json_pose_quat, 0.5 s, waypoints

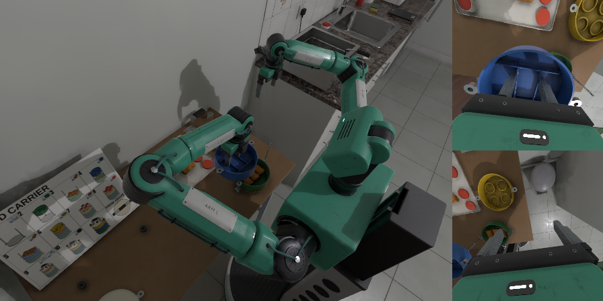R 525 -339 310, 0 0 -100, 0 -100 0, 110. L 419 14 228, 0 1 -100, -1 -100 -1, 48. Base. Camera 93 538 1034, 36 -52 -78, -76 -65 8
{"right": {"position": [0.525, -0.339, 0.310], "rotation": [0.002, -1.000, 0.000, -0.002], "gripper": 0.110}, "left": {"position": [0.419, 0.014, 0.228], "rotation": [0.004, -1.000, 0.006, 0.001], "gripper": 0.048}, "base": [0.000, 0.000, 0.000]}

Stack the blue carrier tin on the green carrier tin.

{"left": {"position": [0.431, -0.099, 0.211], "rotation": [0.001, -1.000, 0.012, 0.000], "gripper": 0.039}}
